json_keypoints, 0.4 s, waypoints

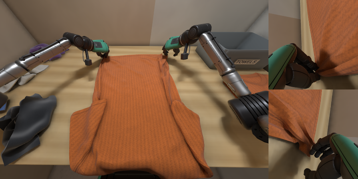R 758 -240 33, 47 -35 -81, 50 86 -9, 35, tips 15 23 124, 21 71 125, 4 73 125, -13 72 122, -28 74 109. L 761 199 18, 56 19 -81, -41 91 -6, 0, tips 15 -37 125, 21 -52 126, 4 -48 126, -13 -47 122, -27 -49 110. Base. Head 0 34. Camera 212 0 347, 62 0 -78, 0 -100 0
{"right": {"points": [702.0, -197.3, 130.3, 744.6, -263.3, 35.6, 772.0, -216.3, 30.9], "thumb": [15.5, 22.6, 124.1], "index": [21.0, 71.4, 125.3], "middle": [4.3, 73.1, 125.1], "ring": [-12.6, 71.8, 121.8], "little": [-27.7, 73.7, 109.2]}, "left": {"points": [694.7, 175.8, 114.9, 757.3, 208.2, 17.2, 765.5, 189.9, 18.5], "thumb": [15.0, -36.8, 125.1], "index": [21.4, -51.6, 126.1], "middle": [4.2, -48.1, 126.2], "ring": [-12.8, -46.7, 121.9], "little": [-27.4, -49.1, 109.6]}, "base": [0.0, 0.0, 0.000], "head": [-0.001, 0.601]}

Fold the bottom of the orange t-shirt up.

{"right": {"points": [692.8, -206.2, 115.3, 747.2, -255.2, 16.2, 770.3, -204.0, 19.5], "thumb": [15.5, 21.2, 124.3], "index": [21.0, 72.9, 125.5], "middle": [4.2, 71.9, 125.1], "ring": [-12.6, 73.8, 121.8], "little": [-27.4, 75.7, 109.2]}, "left": {"points": [695.8, 175.8, 111.1, 757.9, 208.4, 13.2, 766.2, 189.9, 14.4], "thumb": [21.4, -83.3, 98.1], "index": [17.8, -23.1, 110.9], "middle": [4.9, -34.4, 117.5]}, "base": [-0.1, 0.0, 0.000]}
